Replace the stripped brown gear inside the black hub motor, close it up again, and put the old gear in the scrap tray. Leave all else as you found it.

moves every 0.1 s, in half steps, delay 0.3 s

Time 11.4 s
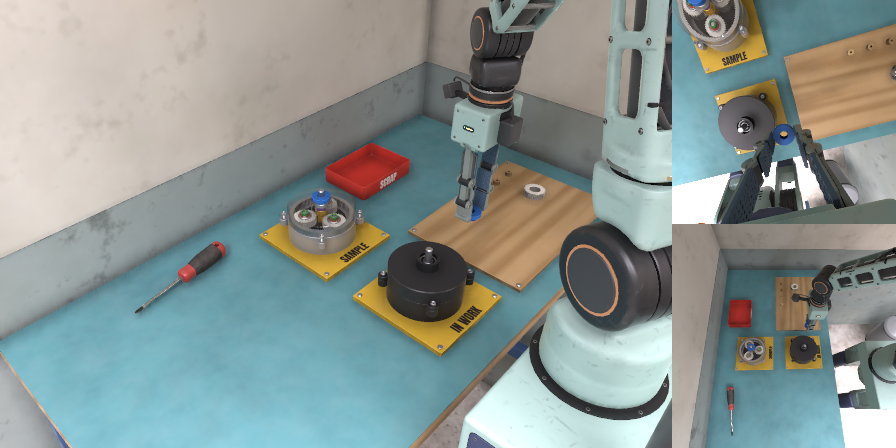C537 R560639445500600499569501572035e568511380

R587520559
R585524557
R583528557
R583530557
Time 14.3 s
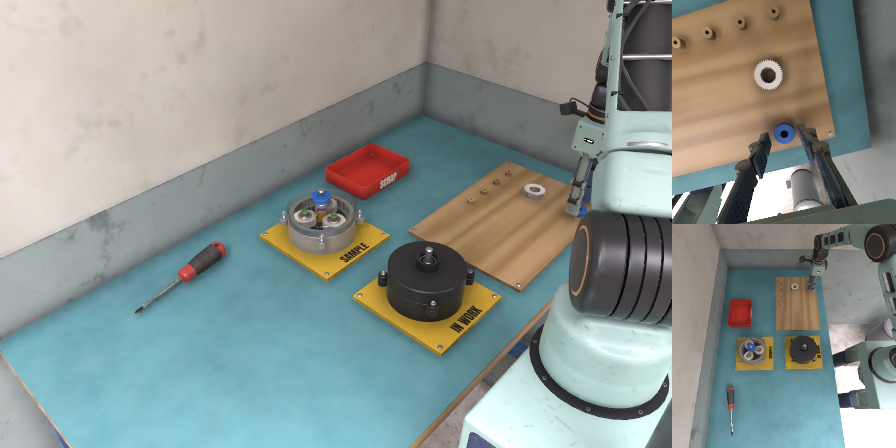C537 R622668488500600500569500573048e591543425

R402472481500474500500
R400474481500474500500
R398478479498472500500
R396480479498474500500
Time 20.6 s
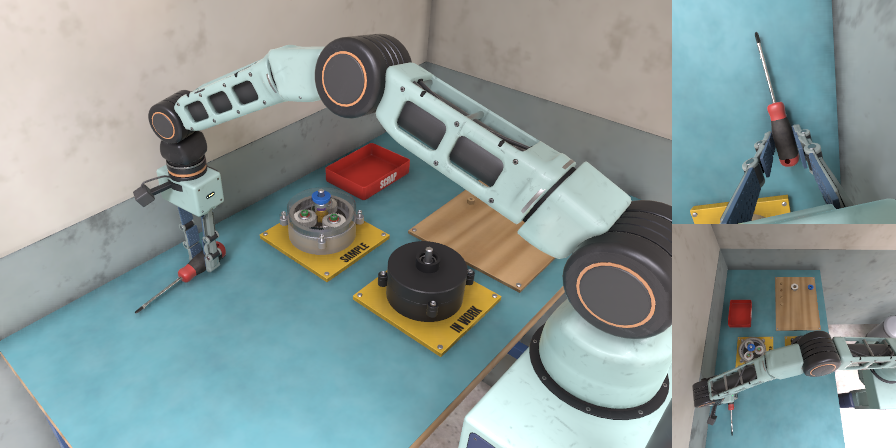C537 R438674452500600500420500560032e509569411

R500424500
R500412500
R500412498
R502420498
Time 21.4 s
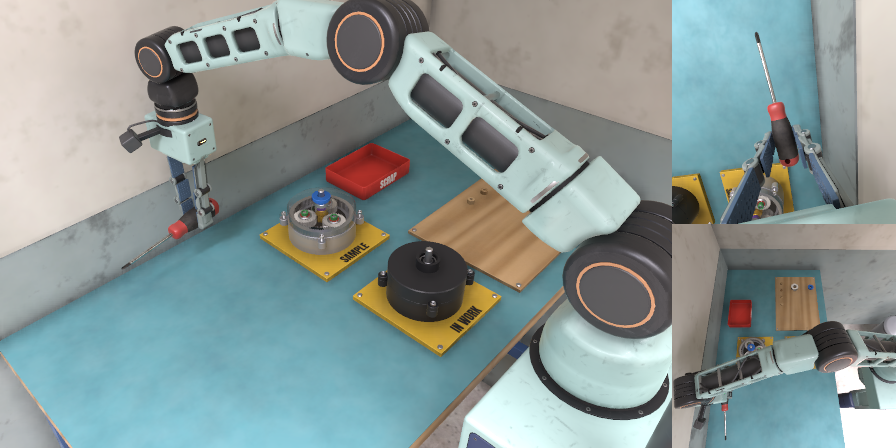C537 R438646452499600500420499560032e513557408

R500500500
hold
hold
B498497500
B494492500
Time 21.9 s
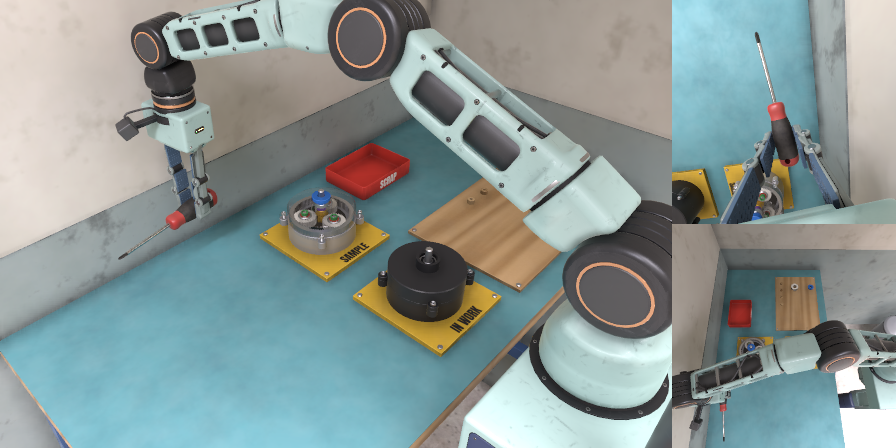C537 R438644452500600500420500560032e513557407

B489486500
B485481500
B482476500
B479472500
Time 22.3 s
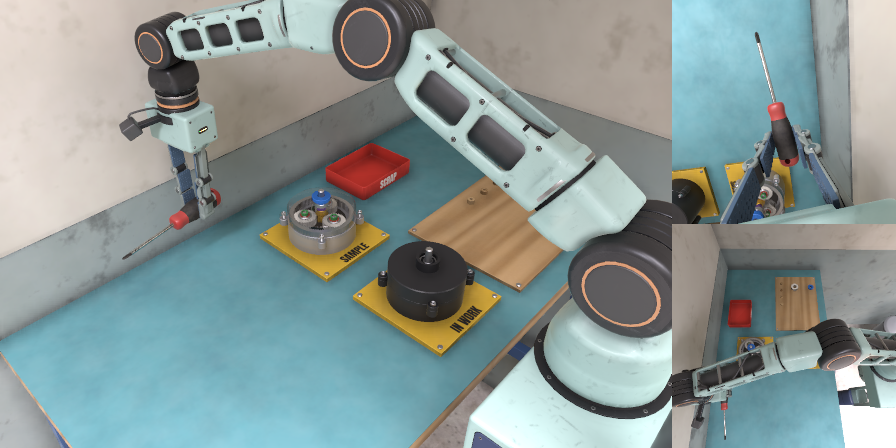C537 R442644453500600500420500560032e516557408

B476469500
B475467500
B473464500
B472464500
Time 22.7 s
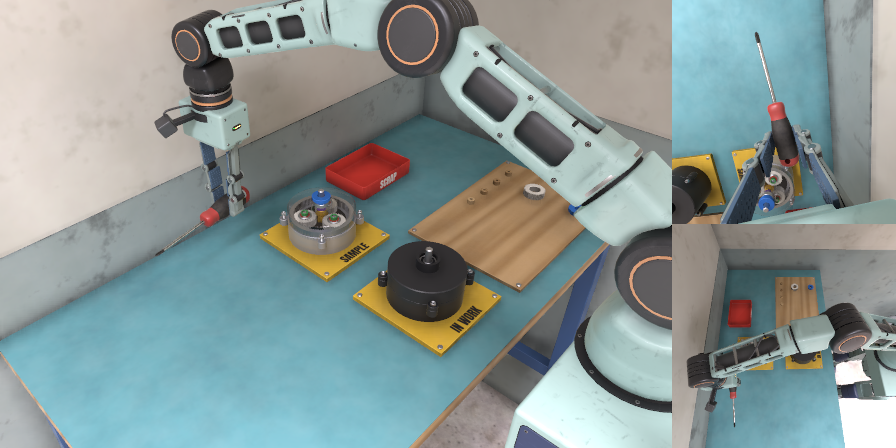C537 R457644455500600500420500560032e531557410

B472464500
B474465500
B475467500
B477470500
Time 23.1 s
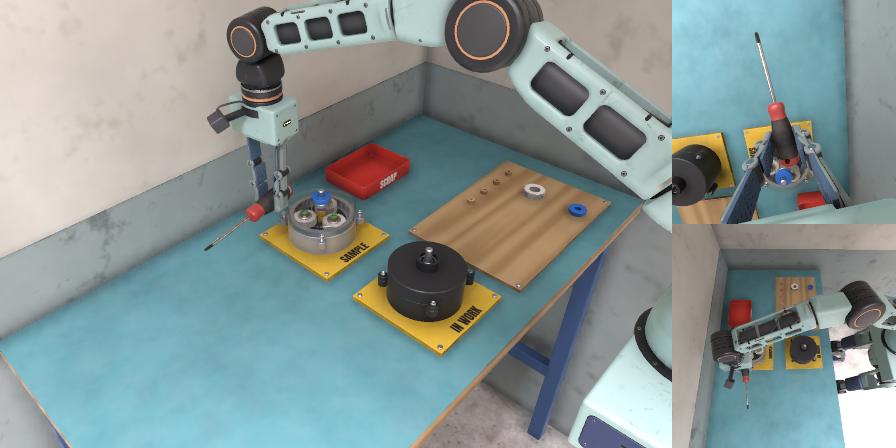C537 R476644458500600500420500560032e550557413

B479473500
B483478500
B487482500
B491487500
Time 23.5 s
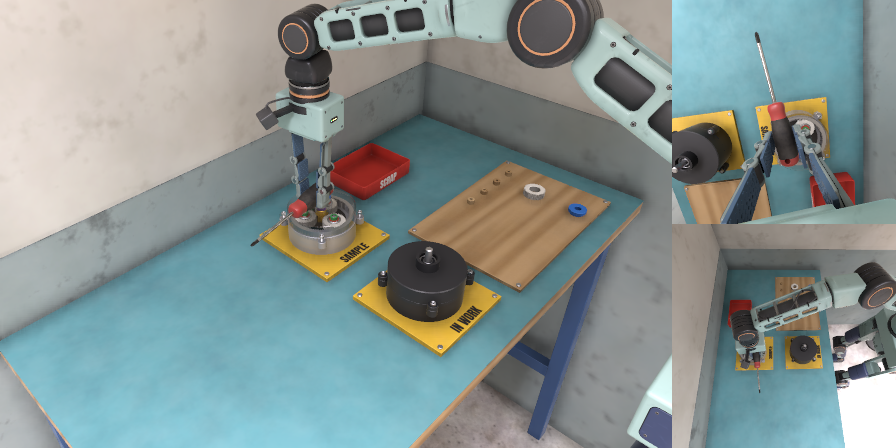C537 R493644460500600500420500560032e567556416

B495493500
hold
hold
hold
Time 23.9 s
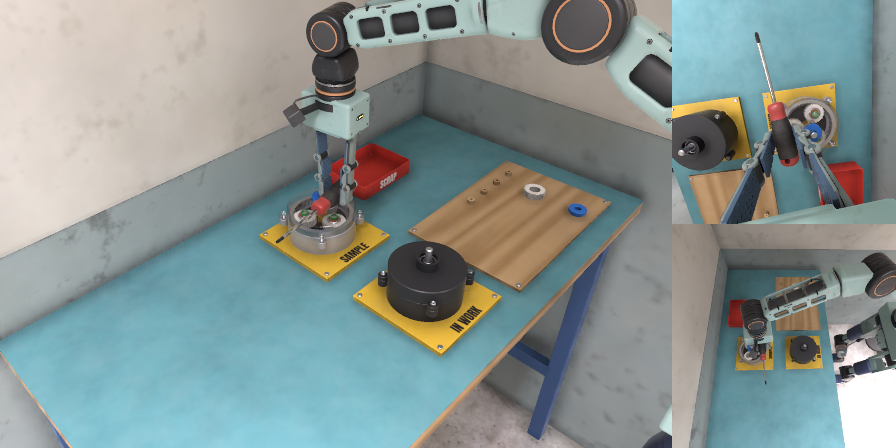C537 R500644461500600500420500560032e574556417

hold
hold
R494500488500514500500
R488502472500532500500
R475506444500558500500
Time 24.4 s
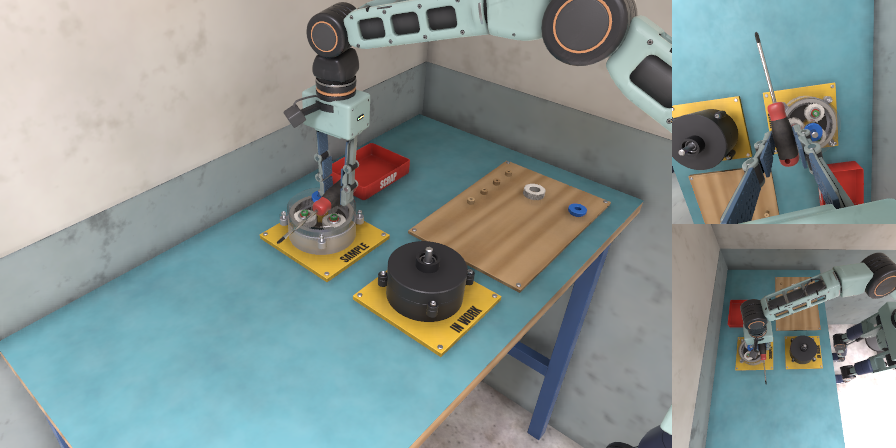C537 R500644461500600500420500560032e574557417

R465508422500582500500
R461510410500594500500
R457510404498598500500
R457510402498602500500
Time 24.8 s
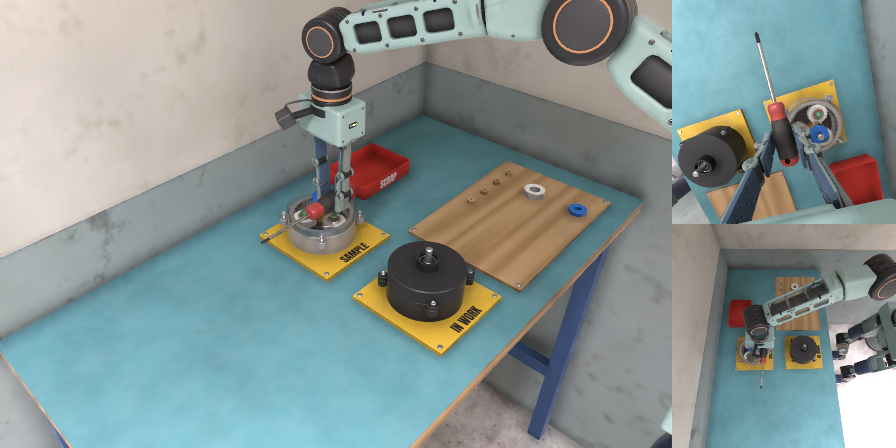C537 R496645453500600500443500582032e571554410

R457510402498602500500
R459516408498596502500
R463524418498588502500
R473542440498566502500
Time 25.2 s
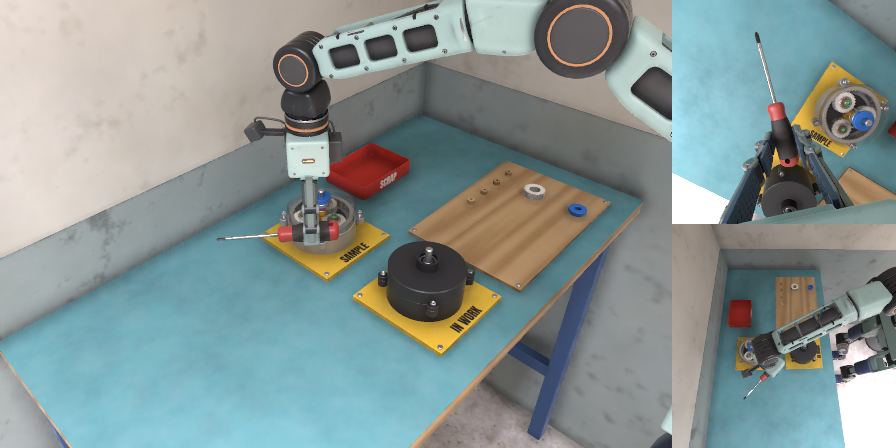C537 R487647432501600500514500599032e564553397

R486560466500538500500
R494578486500518500500
R496582498500506502500
R500572500500502502500
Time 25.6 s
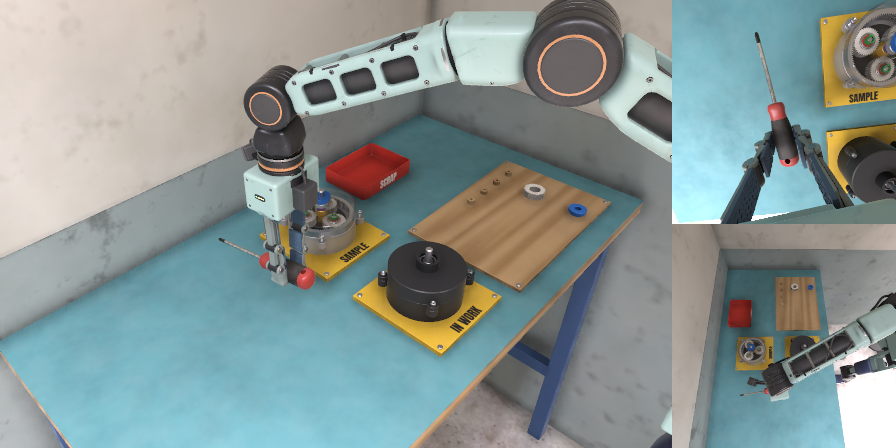C537 R480655417500600500565500576032e559557389

R502554500
R500532500
R500514502500502500524
R500504502
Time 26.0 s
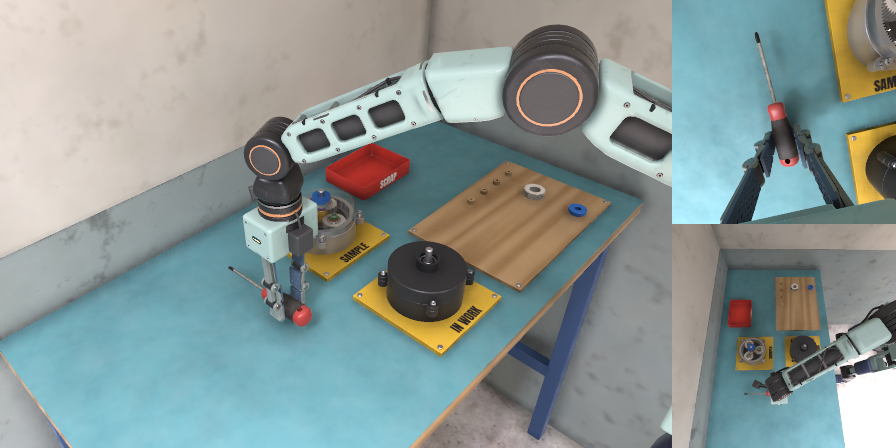C537 R480671416500600500569500572032e555564390

hold
hold
hold
hold
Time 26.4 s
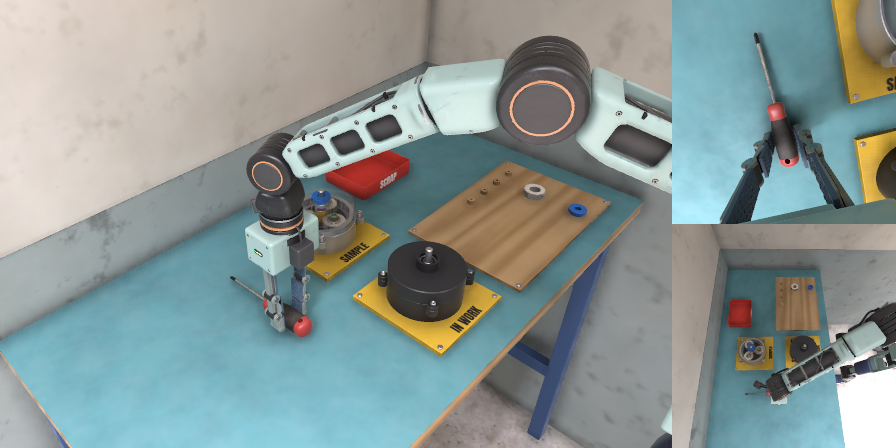C537 R480674416500600499570500572045e555566390

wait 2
R500490500
R502476500
R506460502502496498500
R516448506506492494500
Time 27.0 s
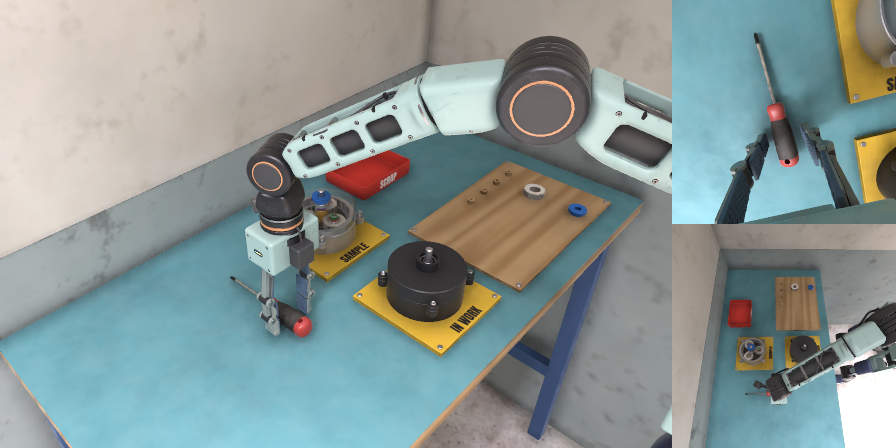C537 R480674416500600500570500572056e555565390

R540448518514482484500
R566454529522470474500
R584456541528460466500
R592452549532452460500
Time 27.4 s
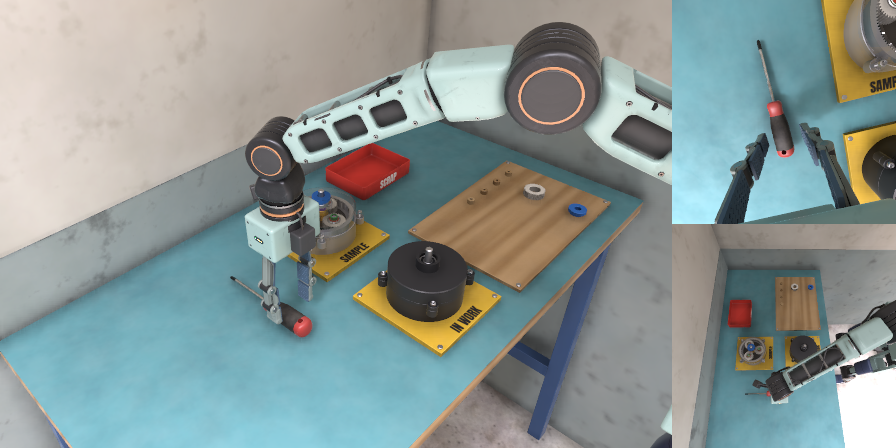C537 R483665417503600503566496575056e557559388

R586444553532448456500
R577436555532444454500
R564438553532442454500
R552448552532440456500
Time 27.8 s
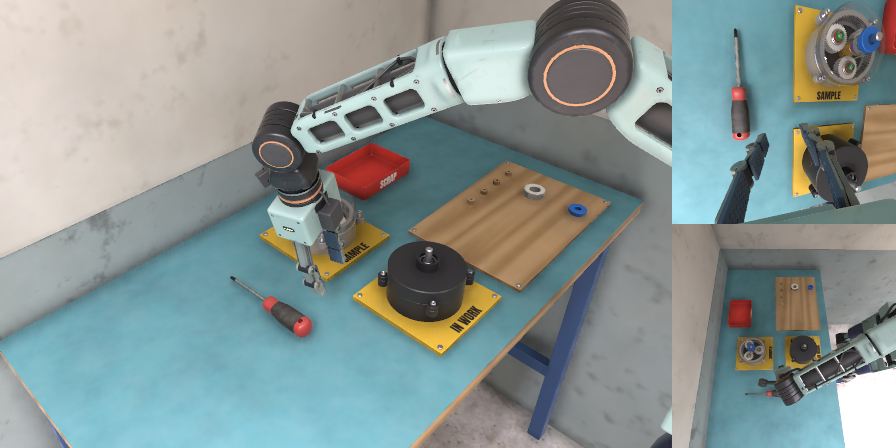C537 R500655426523593527535466587056e560550380

R534470546532440456500
R518488540530440456500
R502500530528440458500
R490504524528436458500
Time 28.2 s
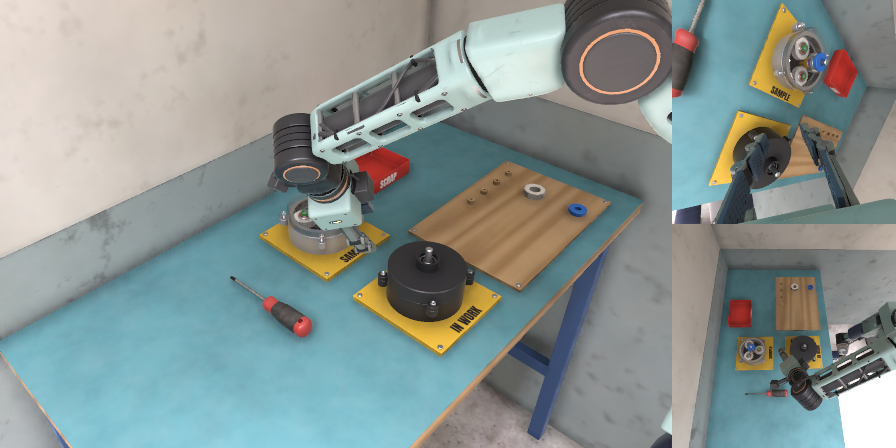C537 R513643438531574559482443580056e563544370

R476508510526436460500
R466512496526436460500
R456518482526434462500
R450526470524434464500
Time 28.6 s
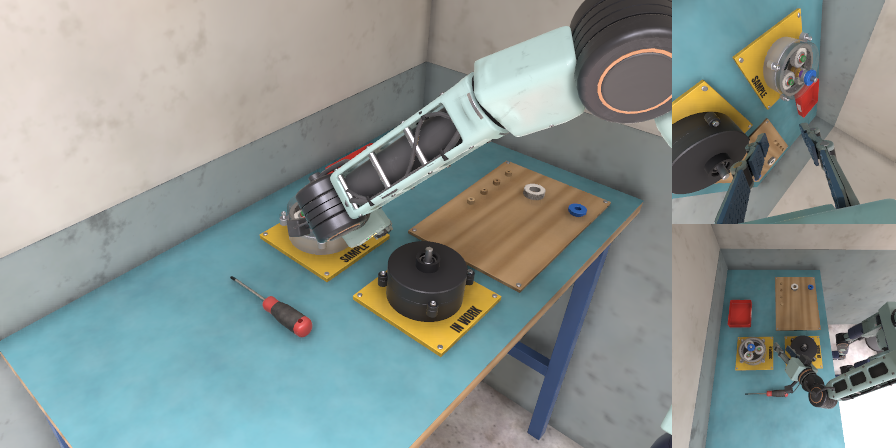C537 R513642444517552584433444548056e561546360

R446534454522434464500
R443540441522434466500
R445548424520434470500
R447556412520434472500
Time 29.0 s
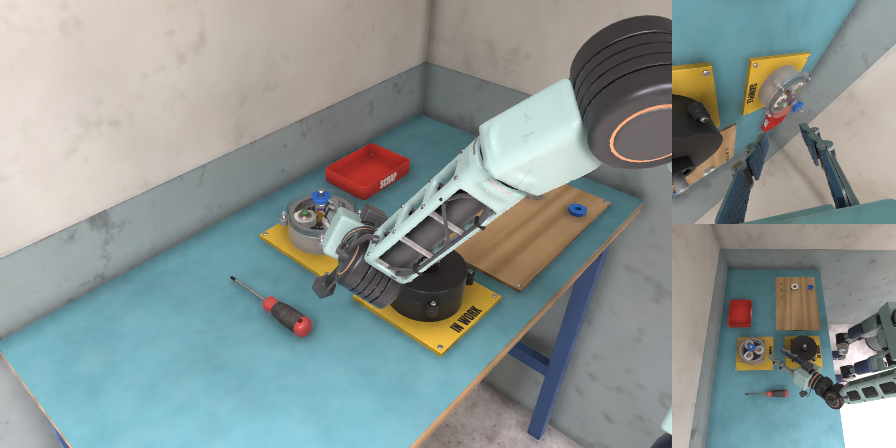C537 R503647440485535592407463499056e559552348

R455558406518438474500
R463556408514444478500
R475542428508458486500
R486528452506472492500
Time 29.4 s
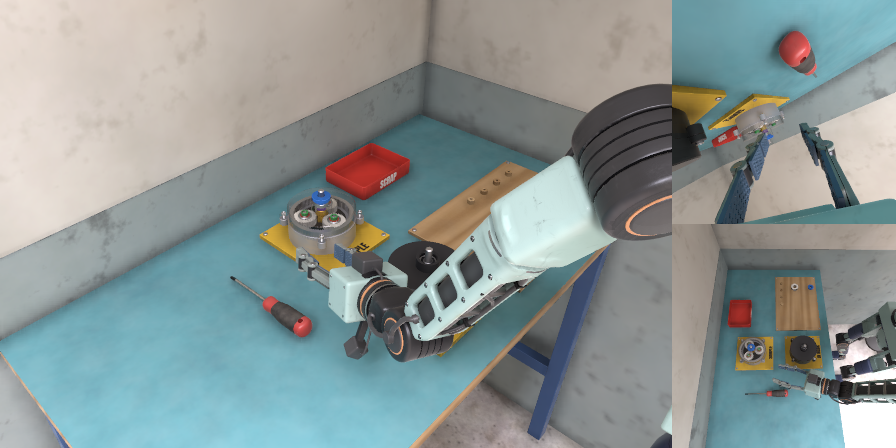C537 R492658423449529581414488450056e558561335

R492514478
R498504494500496498500
hold
hold
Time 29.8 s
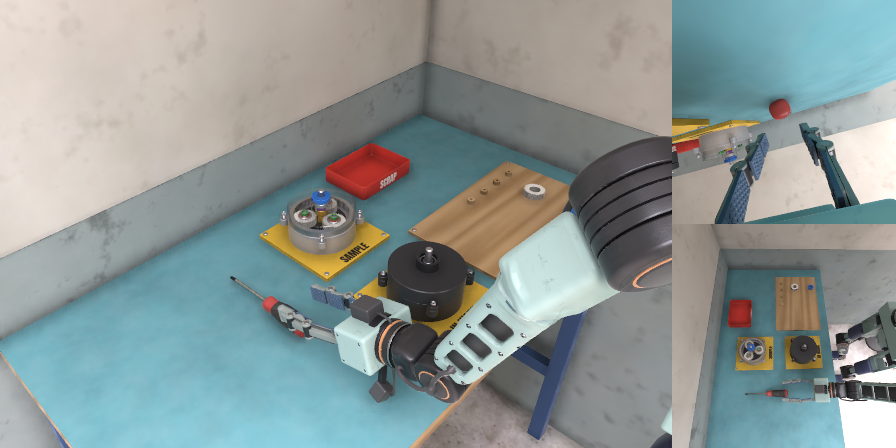C537 R488666409432530567430500428056e558565332

hold
hold
hold
R498506502
R496512504
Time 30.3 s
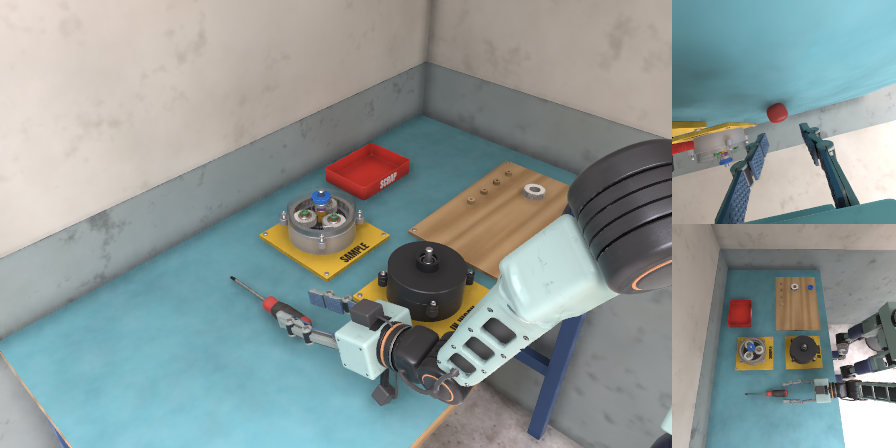C537 R487666409431531566431500428056e558565332

R492520508500502500500
R488524512
R488526514500502500500
R488524514
R488520512
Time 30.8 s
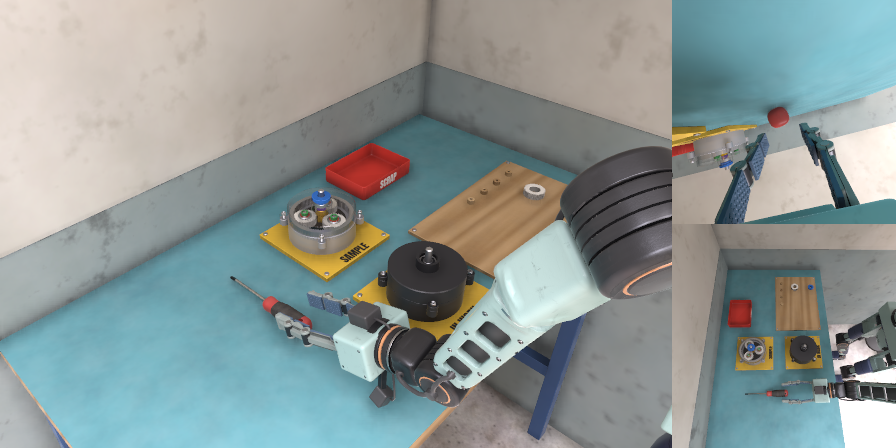C537 R486669410432531566430500429056e556569333

R488514510
R494510506
R496506502
hold
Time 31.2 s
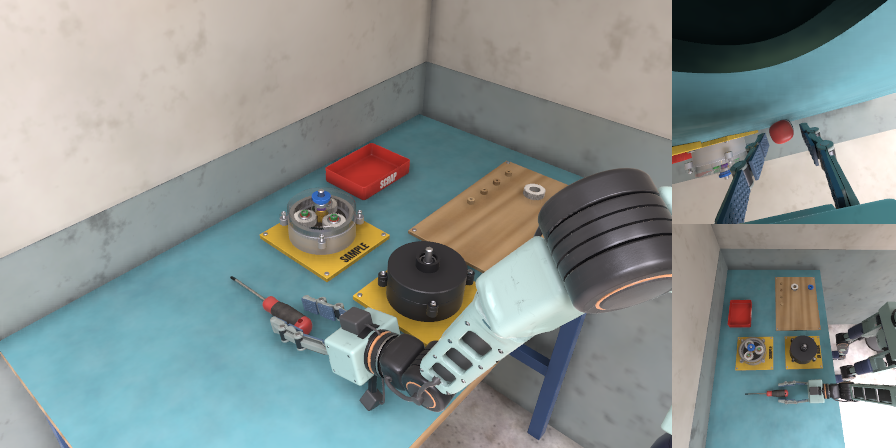C537 R484674413433531567429500429056e553574335

hold
R500500502500500500460
R500500502500500500460
R500500500500500500460
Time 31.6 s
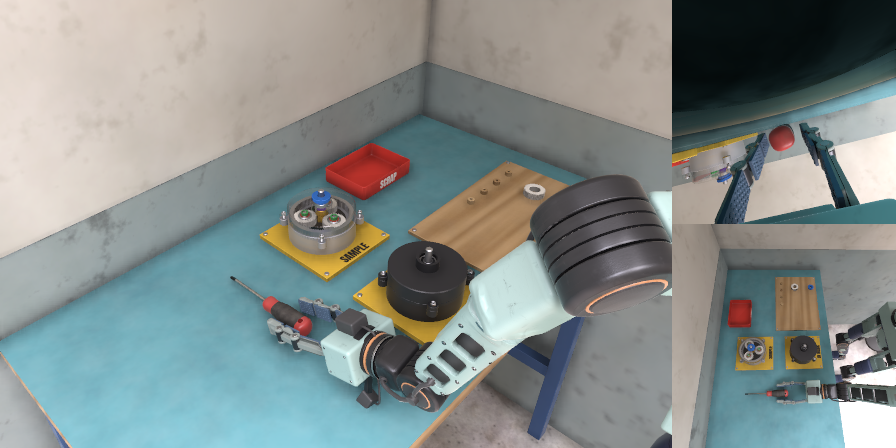C537 R483676414432531567430500429056e553574336

R500500500500500500460
R500500500500500500467
hold
hold
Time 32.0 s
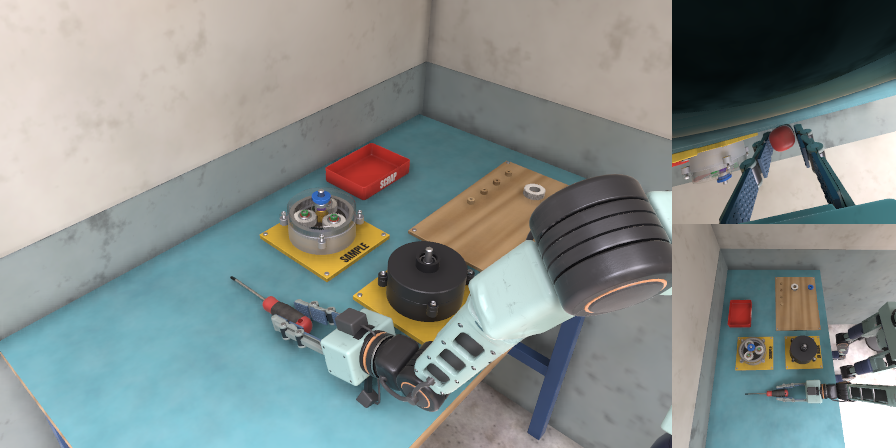C537 R483676414432531567430500429033e553574336

hold
R500490500
R500478502500502502500
R504456512494510512500e510470498
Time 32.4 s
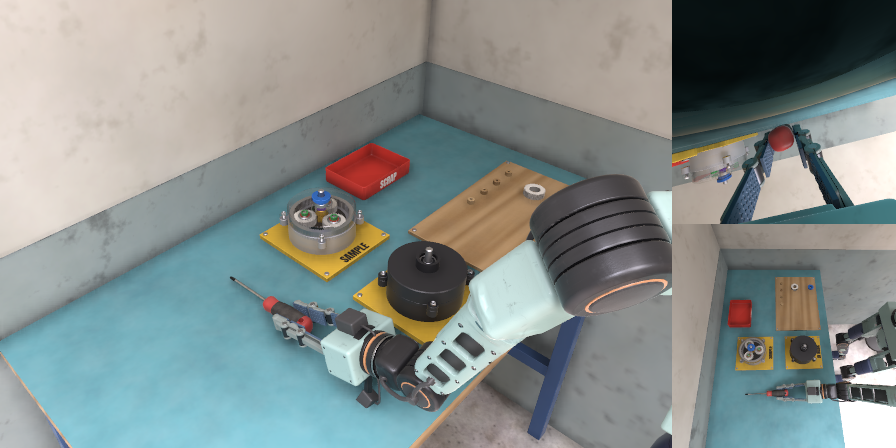C537 R483676414432531567430500429033e553574336

R508440522486520524500
R514424540474532540500
R521416556467544556500
R529414564465550564500
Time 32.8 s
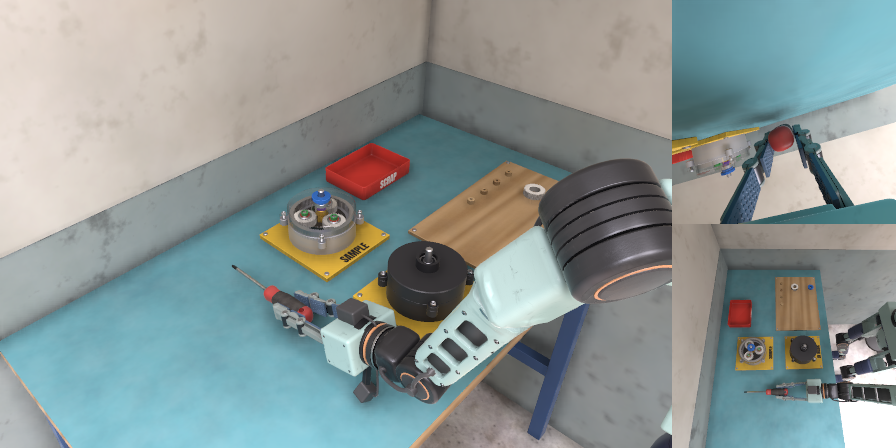C537 R484667416435529570425490434033e555568336

R535420560465552566500
R543426558465552570500
R549432556469552570500e520454526
R552436550471554568500
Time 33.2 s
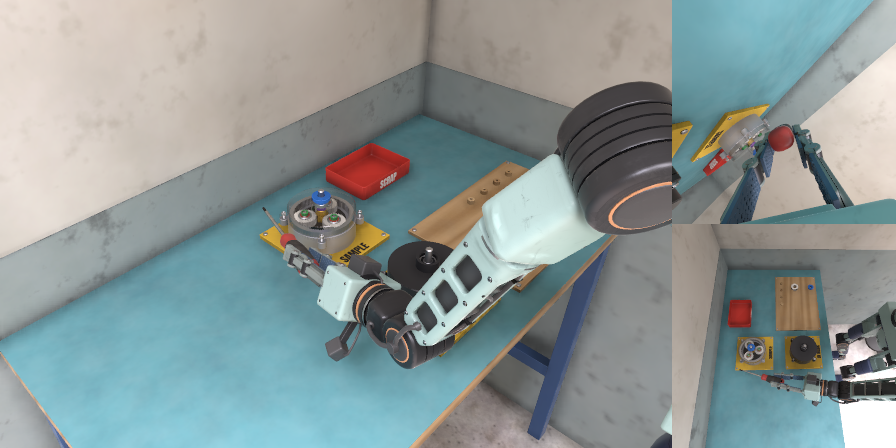C537 R489649429451523584424441472033e558555345

R554440544473554568500
R560448539475556570500
R564452533479556570500
R562456523481556568500
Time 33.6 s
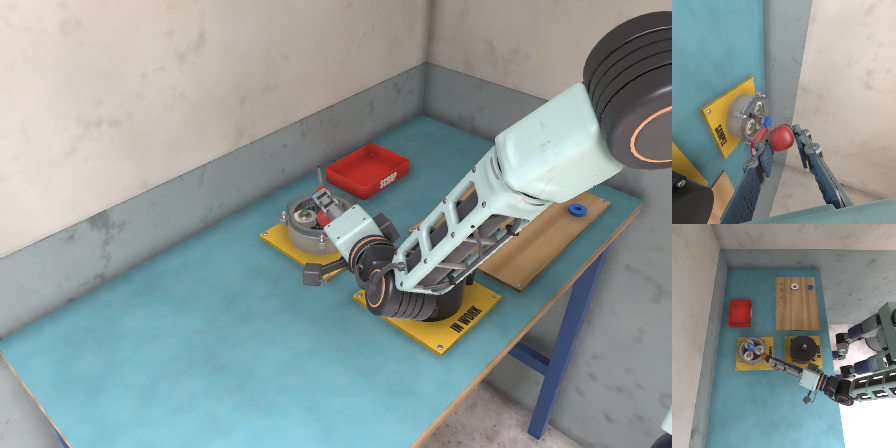C537 R500635439476525594462409514033e563545351

R564460517481558568500
R564464509483558566500
R562468503485560566500
R558470495487562564500
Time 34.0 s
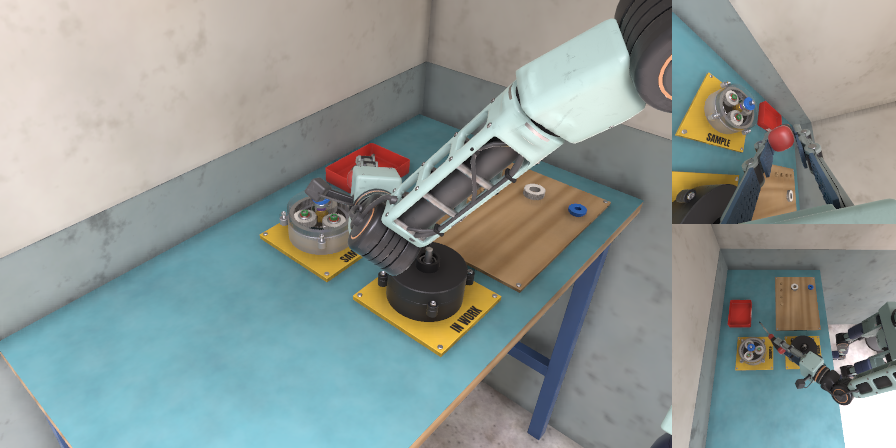C537 R514625445501534594523409533033e569536357

R552472488487562560500
R548474480487564558500
R546474472489566558500
R540474466489568556500
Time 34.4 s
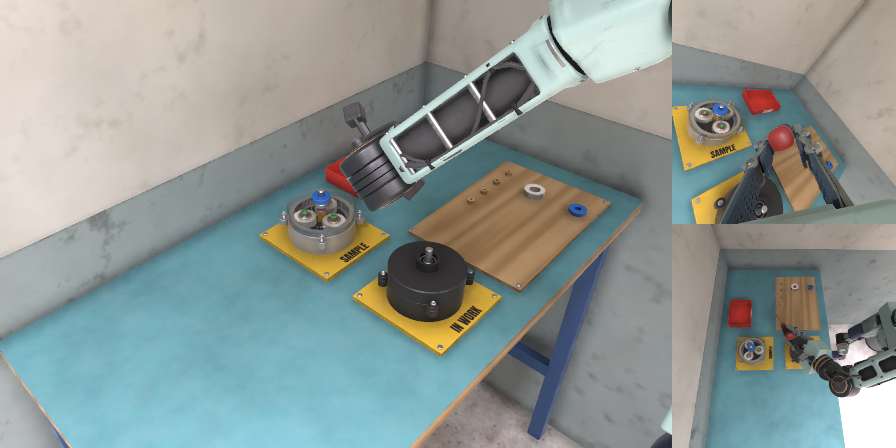C537 R527619444522551583575437518033e577529361

R532474460488566552500
R526470454488568548500
R520466448486570546500
R511466444486572544500
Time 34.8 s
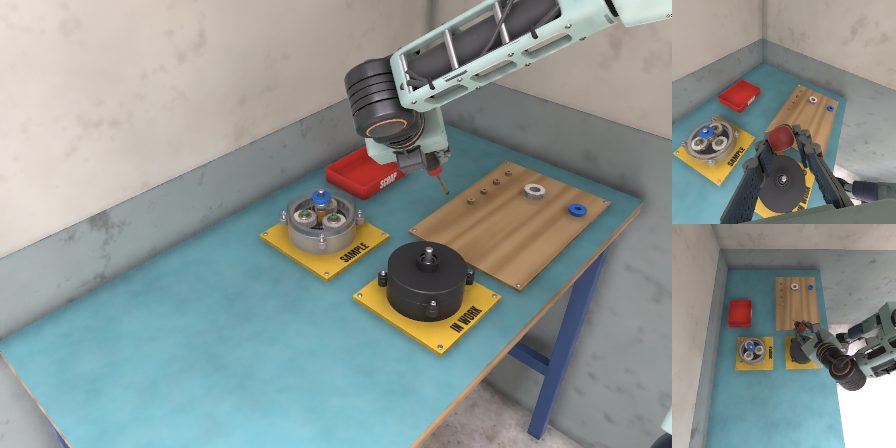C537 R536613437534570563594474478033e585523364

R505470440484572542500
R497492436482572540500
R493518436482568534500
R491542444484558526500
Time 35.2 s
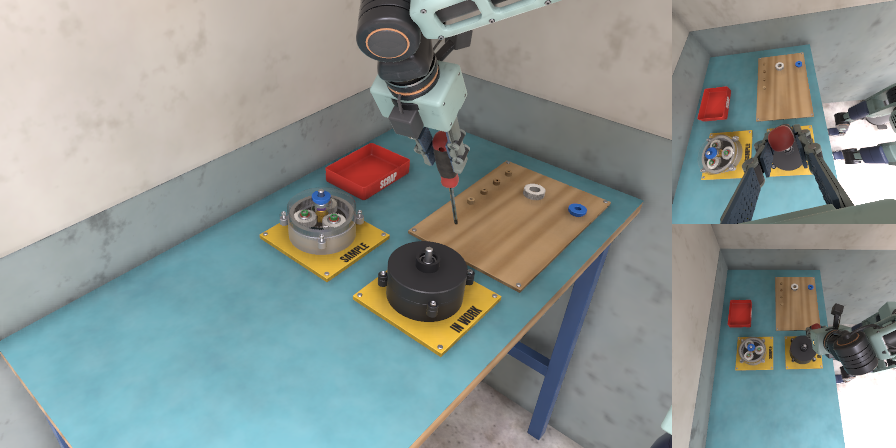C537 R538606424533587536574500433033e593518366

R492558456488544520500
R496546476492524512500
R498530490496510504500
R500512498
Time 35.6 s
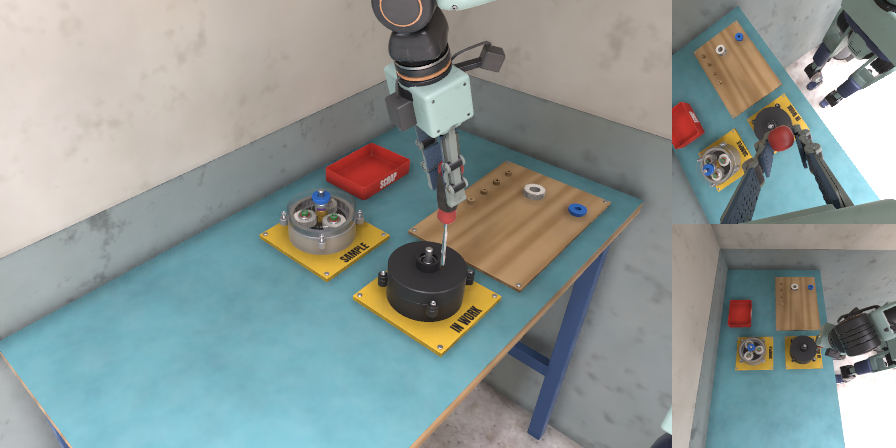C537 R537614412524596513538503408033e595517367

R500504500500500500500
hold
hold
hold
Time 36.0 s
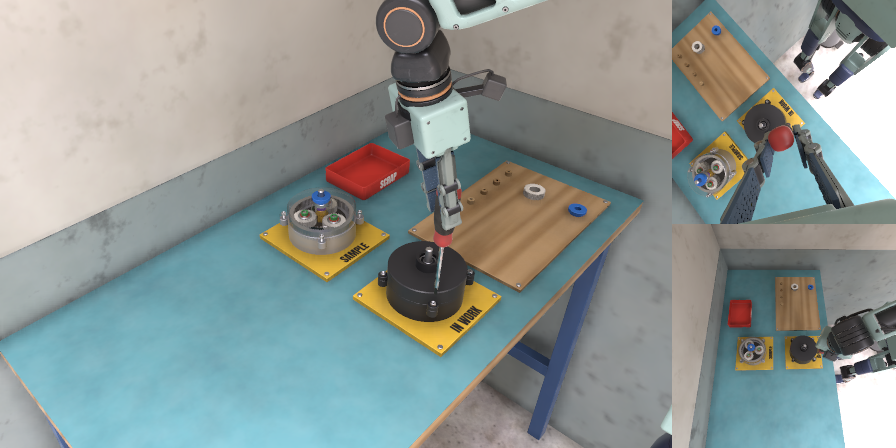C537 R537618411523597510534502406033e594517368

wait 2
R500504500
R500508500
R500514500
R500520502
